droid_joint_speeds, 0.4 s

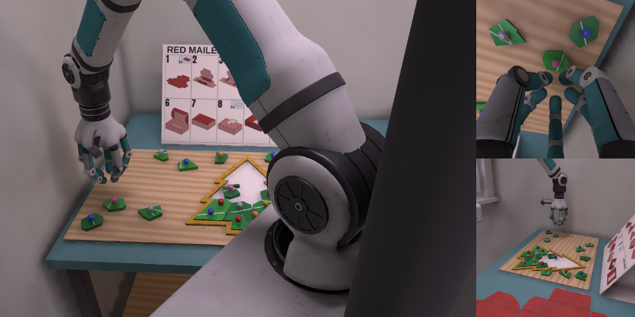R joints 6 38 98 0 44 -2, 618 -63 882, 1 0 -100, 100 -8 1, 24, tips 0 -20 147, 20 -6 147, 12 17 147, -12 16 147, -19 -6 147. Torso joints 678. Base. Camera -73 354 1412, 51 -67 -55, -80 -60 0

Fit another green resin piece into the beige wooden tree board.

[-0.02, 0.24, 0.00, 0.00, -0.24, 0.02, 0.88, 0.000, 0.008, 0.000, -0.008, 0.004, 0.000, -0.005, -0.008, 0.000, 0.008, -0.009, 0.000, 0.010, 0.004, 0.000, 0.001, 0.000, 0.000, 0.000]
